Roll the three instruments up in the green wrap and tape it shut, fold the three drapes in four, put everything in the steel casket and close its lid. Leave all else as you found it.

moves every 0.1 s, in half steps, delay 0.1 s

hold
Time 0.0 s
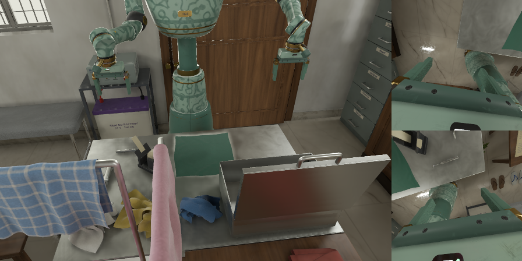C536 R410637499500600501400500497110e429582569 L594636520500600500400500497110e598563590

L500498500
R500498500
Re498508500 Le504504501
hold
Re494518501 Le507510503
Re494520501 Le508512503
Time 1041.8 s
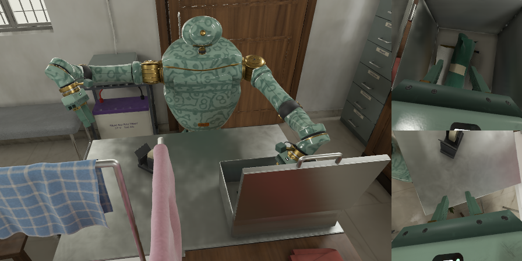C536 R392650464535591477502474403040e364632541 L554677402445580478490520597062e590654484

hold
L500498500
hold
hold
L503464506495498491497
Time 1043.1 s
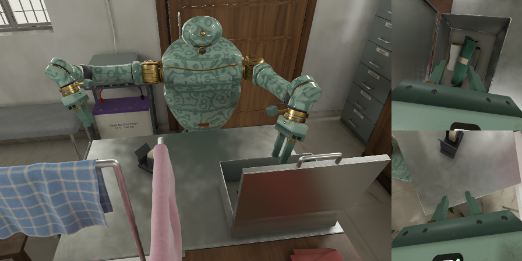C536 R392650464535591477502474403040e364632541 L557646406471589464491535593050e593637483

L501482504499498496500
hold
hold
L501484494485498496496
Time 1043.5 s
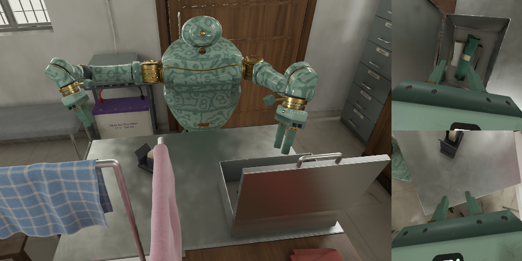C536 R392650464535591477502474403040e364632541 L558640407477589461491537592050e593632483

L502466486471496492500
L504458483466494489500
L504458485466494489494
L502458486466494491500
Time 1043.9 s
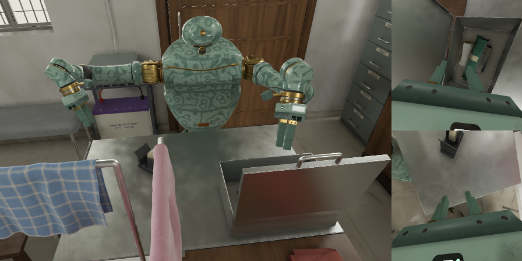C536 R392650464535591477502474403040e364632541 L558634404483583446491553584046e594634483

L502458484464496491497
L502458484464496491500
L504456485466494491497
L504456487466494489500
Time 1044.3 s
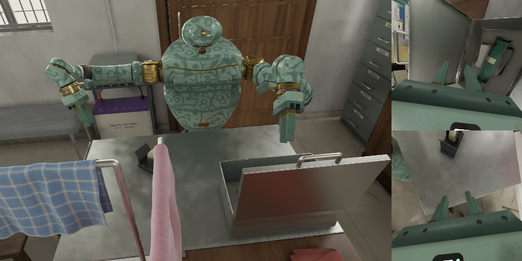C536 R392650464535591477502474403040e364632541 L558625400491567426493574567037e596636484

L502460488468494490500
L499474494479496495500
hold
L500498502
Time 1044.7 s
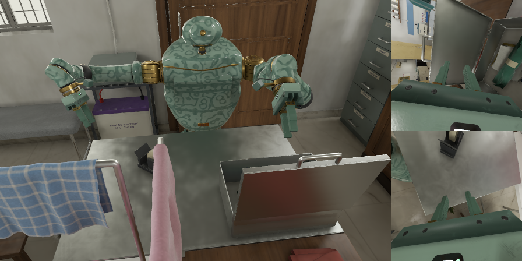C536 R392650464535591477502474403040e364632541 L559618398498550414495586550034e597638485

hold
hold
hold
L501486480486498498497
L504474457471496496500
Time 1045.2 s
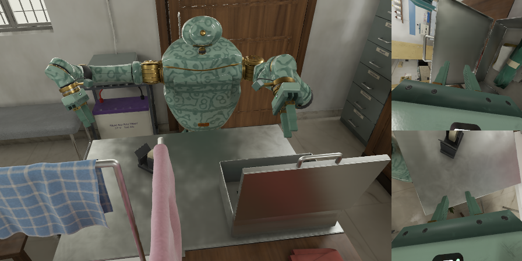C536 R392650464535591477502474403040e364632541 L559617398498550413495587550034e597638485

L505468451465494495496
L505468453465492495495
L505466453465494495500
L503466453463494493500
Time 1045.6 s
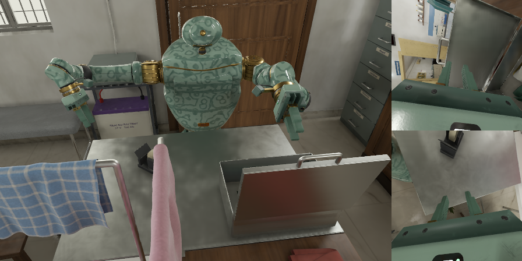C536 R392650464535591477502474403040e364632541 L560612389502532405496595532026e595640484

L504466455463494493500
L504468459467494495500
L502480475477496497500
L501492494490498499497
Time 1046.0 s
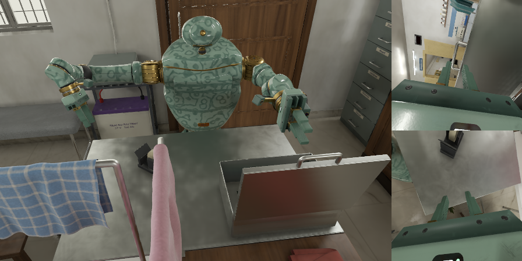C536 R392650464535591477502474403040e364632541 L561606378508507401499600507026e591641482

L500498502498500500500
hold
hold
hold
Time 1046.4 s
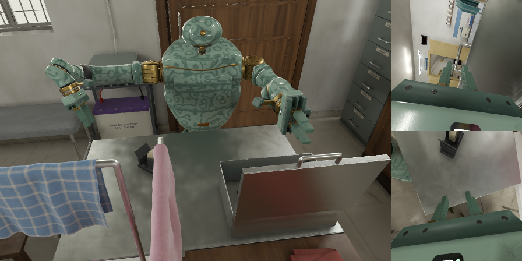C536 R392650464535591477502474403040e364632541 L561604376509500400500600500023e591642482

L503500481
L506500461500500500496
L505498453
L506498457
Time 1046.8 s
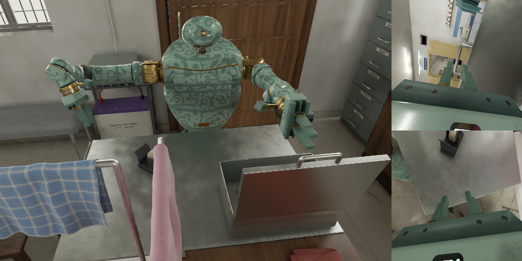C536 R392650464535591477502474403040e364632541 L561604372509500400500600500022e588640481

L502498475
L501498492
hold
hold
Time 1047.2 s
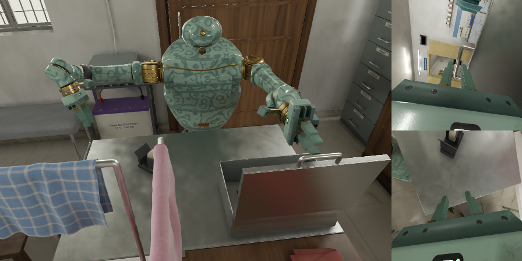C536 R392650464535591477502474403040e364632541 L562604365509500400500600500019e584636480

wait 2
L500498500
L501498496
L501498492498498500500
L501498490
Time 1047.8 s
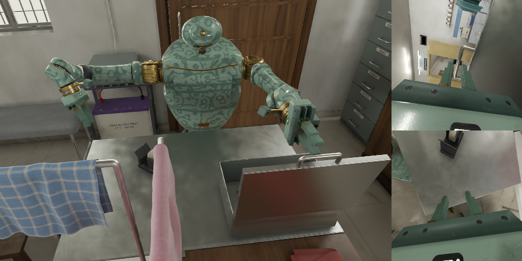C536 R392650464535591477502474403040e364632541 L562604365509500400500600500019e583636479

L501498490500500500500
L503500490
L503500492
L501498492
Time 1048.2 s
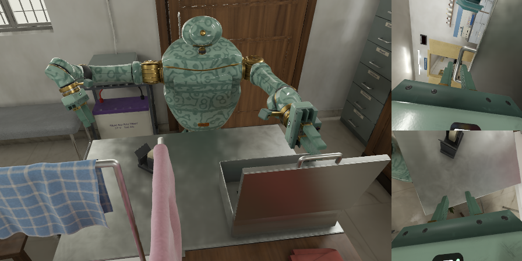C536 R392650464535591477502474403040e364632541 L563605362510500400500600500019e581634479

L499496490
L501498490
L503500490
L503498490
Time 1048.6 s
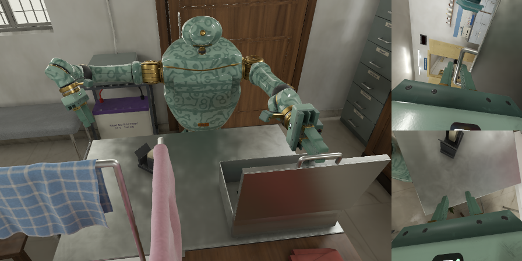C536 R392650464535591477502474403040e364632541 L563604359510500400500600500019e578632478

L501496492
L501498492
hold
hold
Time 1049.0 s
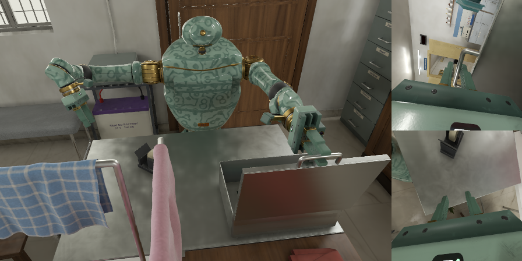C536 R392650464535591477502474403040e364632541 L563604357510500400500600500019e575630478

hold
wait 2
L501498504500500500497
L501500506
L501500508
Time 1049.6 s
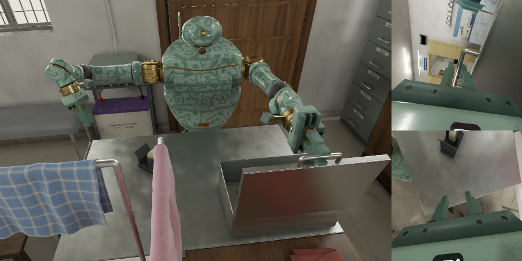C536 R392650464535591477502474403040e364632541 L563605357510500400500600500016e575630478

L499500508
hold
hold
hold
L500498502500500500495
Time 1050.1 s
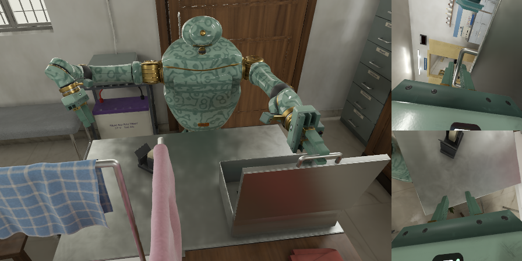C536 R392650464535591477502474403040e364632541 L563605358510500400500600500016e576631478

hold
hold
hold
L500496502500500500497
hold
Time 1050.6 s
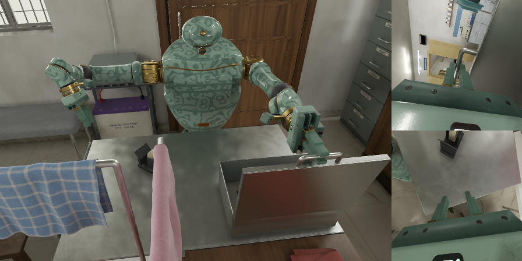C536 R392650464535591477502474403040e364632541 L563605358510500400500600500012e576631478

L501494504498500500497
hold
hold
hold
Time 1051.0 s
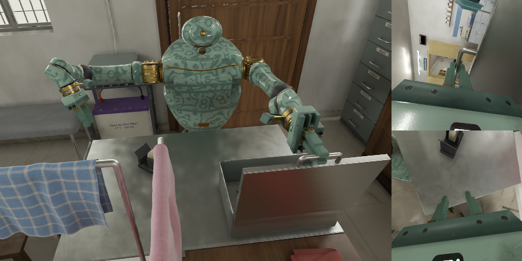C536 R392650464535591477502474403040e364632541 L563605358510500400501600500010e577631478

hold
hold
hold
hold
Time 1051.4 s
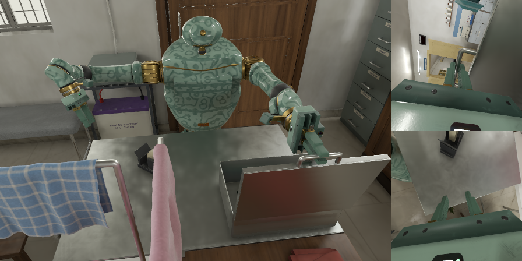C536 R392650464535591477502474403040e364632541 L563605358510500400501600500010e577631478

hold
L501492504
L501490504
hold
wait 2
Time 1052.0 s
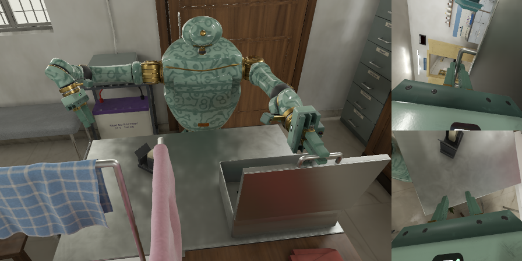C536 R392650464535591477502474403040e364632541 L563605358510501400501600501010e577631478

hold
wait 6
L499492510496500503500
L498492516
L497492519
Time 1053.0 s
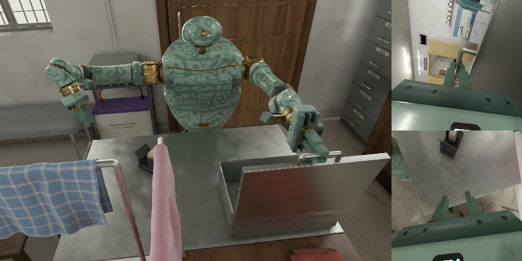C536 R392650464535591477502474403040e364632541 L563605359510500401500600500010e577632478

L497492523
L496492529
L496492531498502502505
L497492533
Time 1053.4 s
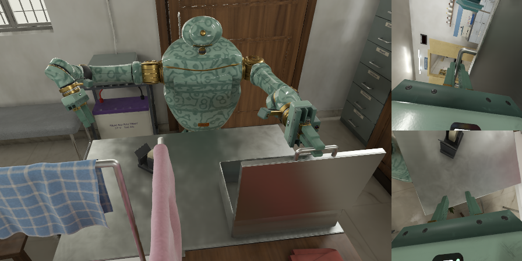C536 R392650464535591477502474403040e364632541 L562604364510500401500600500010e582635479

L495492537
L495492537
L495494537
L496496539500500502500
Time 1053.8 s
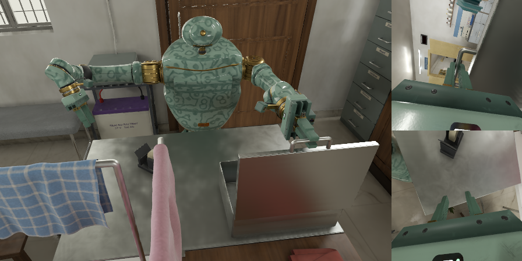C536 R392650464535591477502474403040e364632541 L562604371510500400500600500010e587639480

L494498543
L494500543500502502500
L494502541502502502500
L496504541e522512511
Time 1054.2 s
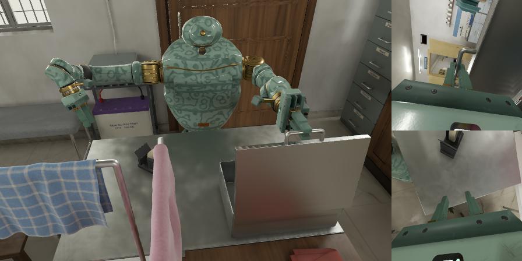C536 R392650464535591477503474403040e364632541 L561604380510501400500600501010e591643482

L496506541502500502500e522512511
L496508541
L496508539503502504500
L495510535505502503500
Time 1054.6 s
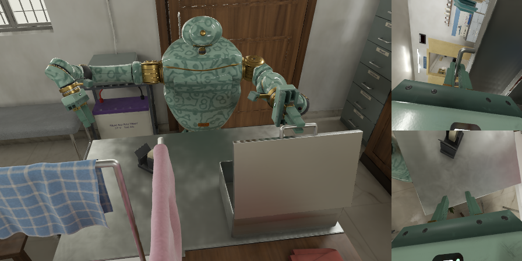C536 R392650464535591477502474403040e364632541 L560606389510502401500600502010e595646485

L496508529
L498504516
hold
hold
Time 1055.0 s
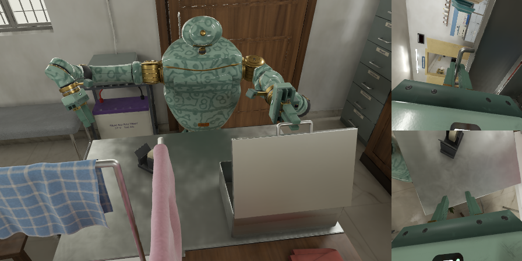C536 R392650464535591477502474403040e364632541 L560608393510504401499600504010e598649486

L498504512502500502500
L498510525504500501500
L497514533504502501500
L497518535504502501500
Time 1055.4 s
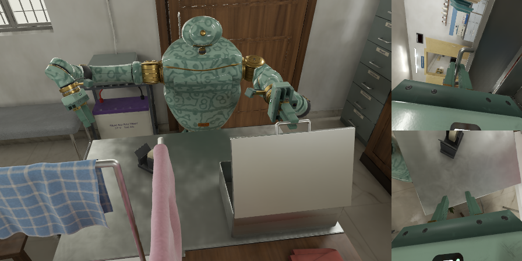C536 R392650464535591477502474403040e364632541 L559609397510506401500600506010e598650486

L495520537504500501500
L497522535507500503500
L497522533
L497524533504500501500
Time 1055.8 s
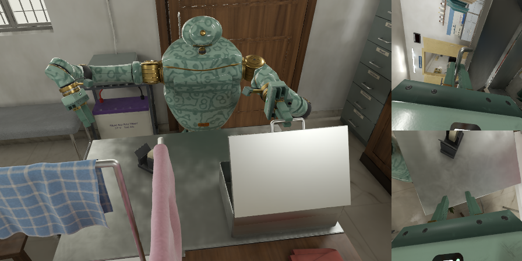C536 R392650464535591477502474403040e364632541 L558613405510509401499600509010e600653489

L497526533506500501500
L496526531
L496528531505502503500
L496530529507502503500
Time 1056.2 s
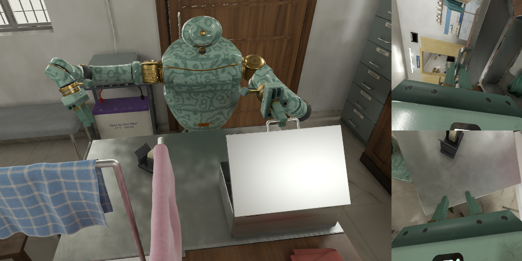C536 R392650464535591477502474403040e364632541 L558618412510511401499599511010e602657491

L498530529506500501500
L498530527506500501500
L498532525506500501500
L498532525e508516515
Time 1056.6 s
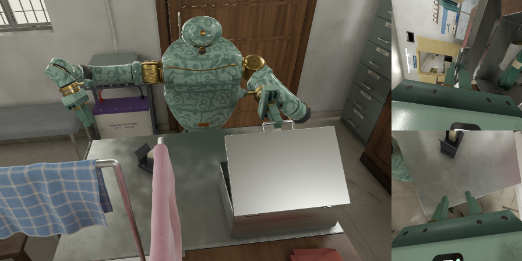C536 R392650464535591477502474403040e364632541 L557625419509515402499599515010e604662493

L497530523504500501500e508514515
L498526516504500501500e506512511
L499516510504500501500e503508504
hold
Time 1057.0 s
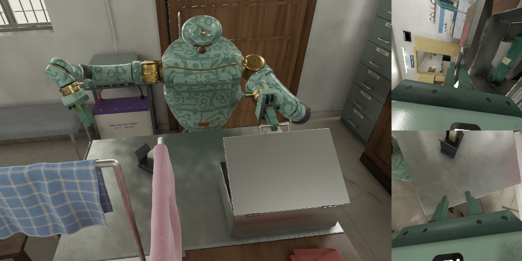C536 R392650464535591477503474403040e364632541 L556630423509518402498598518010e605665496

hold
L500500498
L500502500
L501510506
L500520512502500502500
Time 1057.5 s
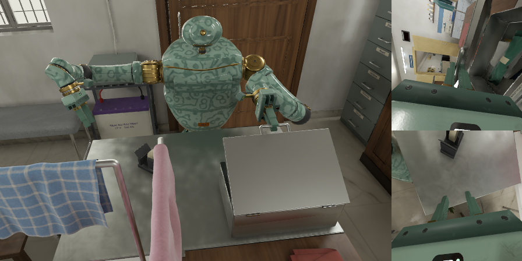C536 R392650464535591477502474403040e364632541 L556631424509518402498598518010e605665496

L498528516504500501500
L499534518506500501500
L499538518506500501500
L499538518506500501500
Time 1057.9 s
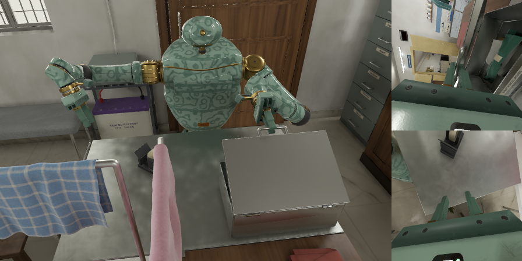C536 R392650464535591477502474403040e364632541 L556636427509521403498598521010e606669498

L498540516506500501500
L498540516506500501500
L500540514
L500538512504500501500
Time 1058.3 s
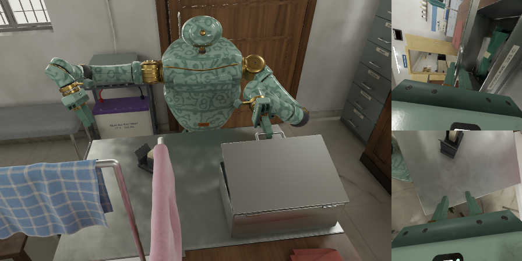C536 R392650464535591477502474403040e364632541 L556645431509525404497597525010e607673502

L499538510506500501500
L499536508506500501500
L499532506
L501528506504500499500
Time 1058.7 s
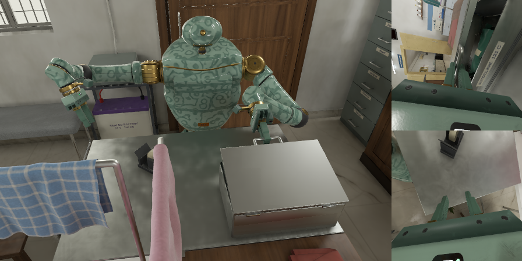C536 R392650464535591477502474403040e364632541 L555653434509528404497596528010e608677506

L501524504
L501520504504500499500
L500512502
hold
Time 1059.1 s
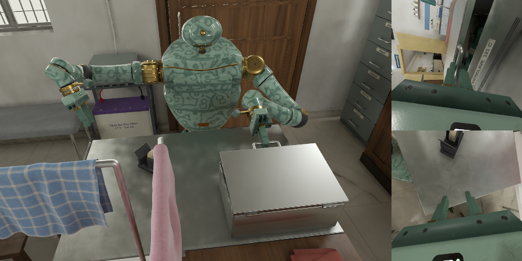C536 R392650464535591477502474403040e364632541 L555659435509530405496595530010e609678508

hold
L500500500
L502504500
L502508502500500498500
L502510502
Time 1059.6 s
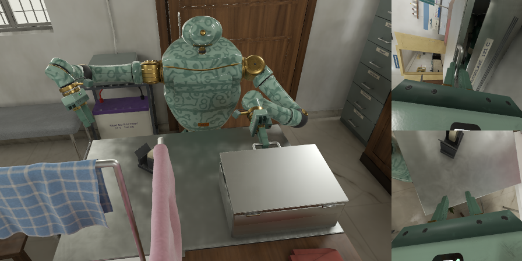C536 R392650464535591477502474403040e364632541 L555660435509531405496595531010e609679509

L502510502
L502510502
L502510500
L502510500
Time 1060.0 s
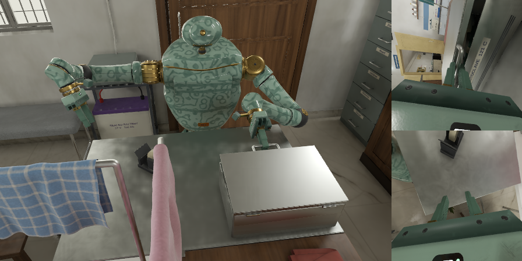C536 R392650464535591477502474403040e364632541 L555662435509531405497595530010e610679510

L502510500
L502508500
L502508500e510494503
L502508500e510494503
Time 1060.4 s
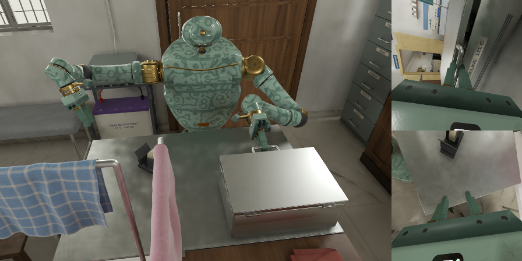C536 R392650464535591477502474403040e364632541 L555664435509530405497595530010e610680511

L502506500e505500505
L502506500500500498500e503502506
L502506500
L502506500
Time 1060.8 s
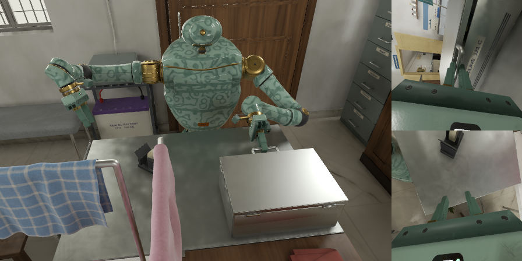C536 R392650464535591477503474403040e364632541 L555666435509530405497595530010e611679512

L502504500
L502504500
L502506500
L502506500
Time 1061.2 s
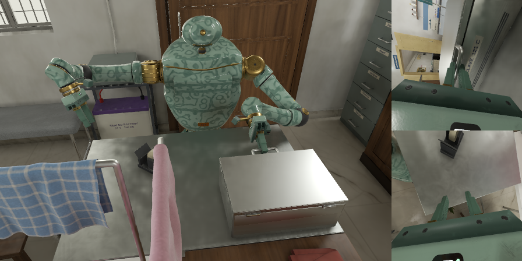C536 R392650464535591477502474403040e364632541 L555667435509530405497595530010e612680513

L502506500
L500496502500500500500
L502496500
hold
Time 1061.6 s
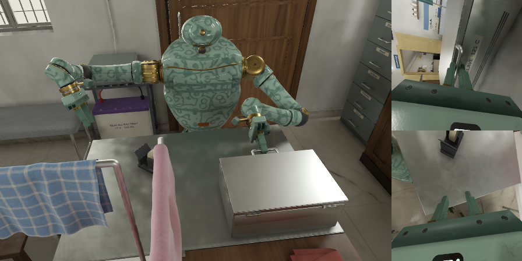C536 R392650464535591477502474403040e364632541 L555667435509530405497596529010e612680513

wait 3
L502498500500500498500
L502500500
hold
hold
L502502500
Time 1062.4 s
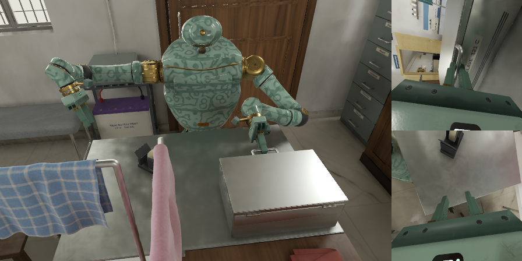C536 R392650464535591477502474403040e364632541 L555667435509530405497595530010e612680513

hold
hold
L500496502500500500500
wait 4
L500496502
hold
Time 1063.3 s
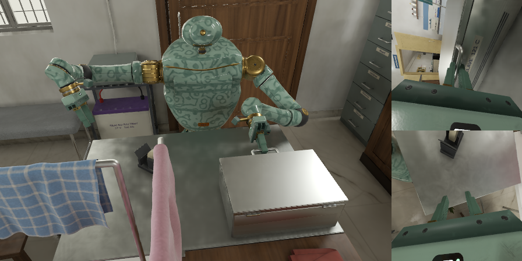C536 R392650464535591477502474403040e364632541 L555667435509530405497595530010e611680513

hold
L500500502500500500510
L500500502500500500504
hold
hold
